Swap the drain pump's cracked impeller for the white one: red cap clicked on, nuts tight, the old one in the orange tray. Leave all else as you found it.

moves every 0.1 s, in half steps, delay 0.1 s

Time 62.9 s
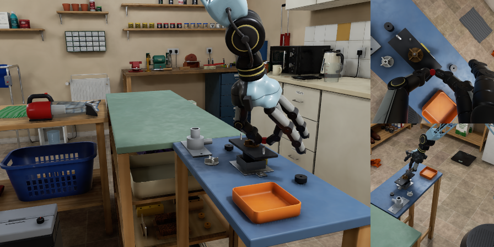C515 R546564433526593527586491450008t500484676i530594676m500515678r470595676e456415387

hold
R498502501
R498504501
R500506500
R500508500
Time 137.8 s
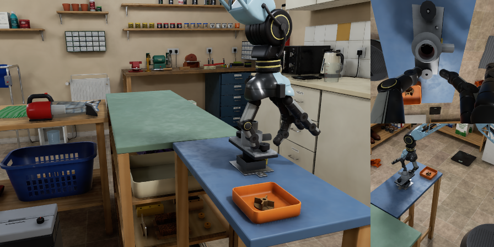C515 R550566438505600501596494528042t500463677i530623658m500528678r470623659e465427394

R453496467t500504499
R502498452t500501500i500501499
R515504439t500499500r500503497
R506504434
R537500465m500490499e524512492
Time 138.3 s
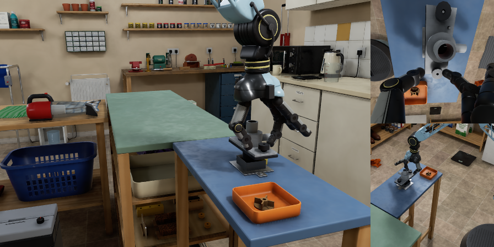C515 R544566431506600502596493528043t500470676i530624657m500537679r470622659e461421391

R576500506m500490499e542542509
R552504534m500497500
R497502547m500501500
R477494557
R486498565
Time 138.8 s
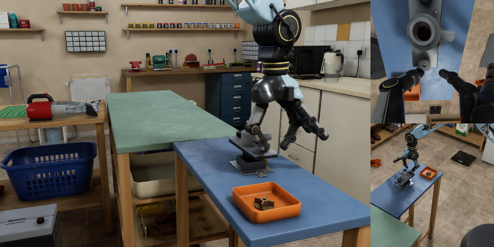C515 R552567431505600501596495528037t500466676i530624657m500527678r470622659e466426392

R466502535t500507499
R433500497t500508499
R453494467t500504500
R500498453t500501500
R515504439
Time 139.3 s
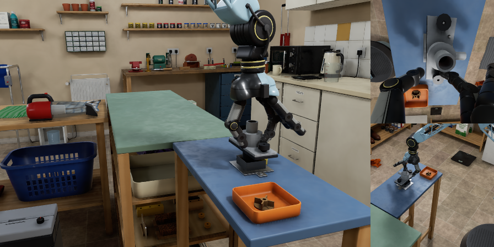C515 R541566437507600502596493528036t500470676i530624657m500529678r470622659e459423394

R506504434m500494499
R537500465m500490498
R578502507m500490498
R552504534m500498500
R496500548
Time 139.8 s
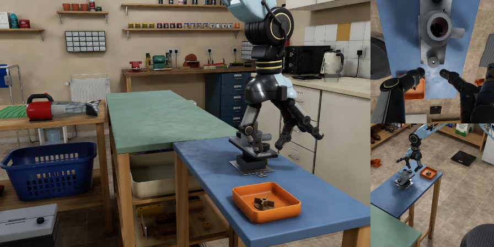C515 R551566428506600502596494528035t500470676i530624657m500528678r470622659e466424389

R477494557m500502501
R486498565
R466502535t500507498m500501500
R433500497t500508498e456466505
R453494467t500504499
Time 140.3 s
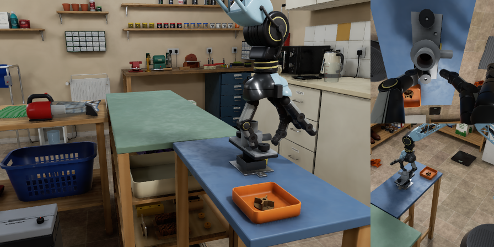C515 R548567439505600501596495528039t500467676i530624657m500528678r470622659e463427395

R500498453t500501500
R516504441
R506504434m500494499
R535500467m500490498
R578500504m500490498
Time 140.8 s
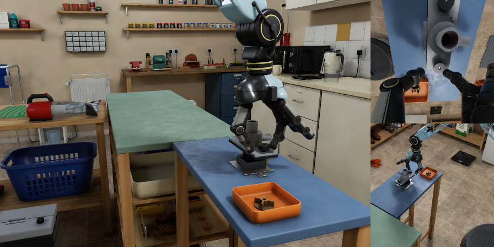C515 R544566427506600502596493528039t500470676i530624657m500532679r470622659e463421389

R554504532m500497500
R497502547m500501500
R477494557
R484498566
R464502539
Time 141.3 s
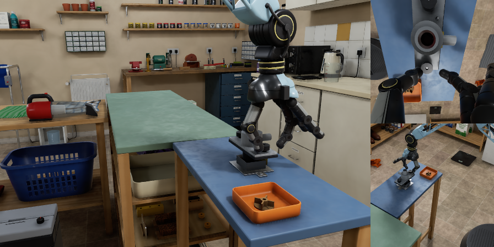C515 R550566434505600501596495528041t500463677i530624657m500528678r470622659e465427393

R433500500t500509498
R455494466t500504499
R500496450t500501500
R513504440
R505504436m500494500
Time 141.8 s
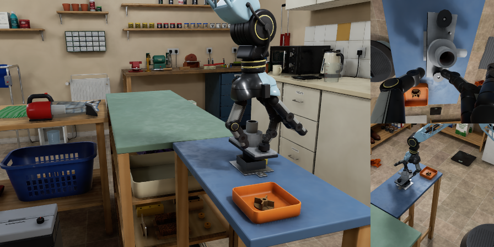C515 R542566435507600502596493528040t500470675i530624657m500534678r470622659e460422392

R536502468m500490499
R581502502m500490499e544544505
R572504509m500498500e534540509
Rm500501500
hold
